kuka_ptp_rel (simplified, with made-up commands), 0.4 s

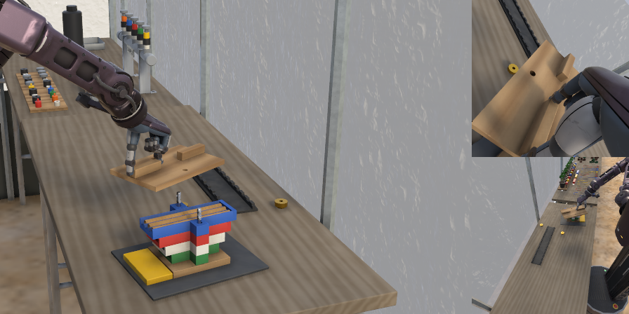R joints 45 125 -77 132 104 -19 -15, 273 -387 185, 0 1 -100, 96 27 0, 47, tips 13 -3 105, 13 75 107, 6 38 53, -8 36 47, -18 35 43. Torso joints 708. Base. Camera -357 -1494 676, 57 75 -35, 80 -60 2

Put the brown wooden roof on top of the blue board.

PTP_REL {A1 -5.34, A2 4.01, A3 -3.29, A4 -4.10, A5 -3.73, A6 8.26, A7 12.02}
GRIP(31.6)
